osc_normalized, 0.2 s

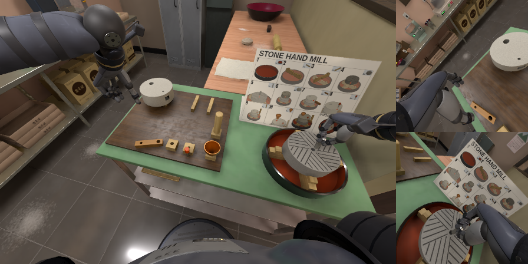R 339 -439 153, 0 0 -100, 99 -12 0, 1, tips 15 38 124, 24 50 125, 7 56 125, -10 43 56, -22 42 51. L 540 180 216, -12 -18 -98, -53 -82 21, 75, tips 15 -2 124, 23 -92 126, 6 -92 125, -10 -40 66, -22 -39 59. Base. Head -7 52. Camera 125 -9 528, 62 -7 -78, -12 -99 0

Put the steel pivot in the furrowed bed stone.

[0.000, 0.000, 0.000, 0.000, 0.000, 0.000, 1.00, 0.000, 0.000, 0.000, 0.000, 0.000, 0.000, 0.000, 0.000, 0.000, 0.000, 0.000, 0.000, 0.000, 0.000, 0.000, 0.000, 0.000, 0.000, 0.000, 0.000, 0.000, -0.56, 0.000, 0.000, 0.000, 0.000, 0.000, 0.000, 0.000, 0.000, 0.000, 0.000, 0.000, 0.000, 0.000, 0.000, 0.000, 0.000, 0.000, 0.000, 0.000, 0.000]
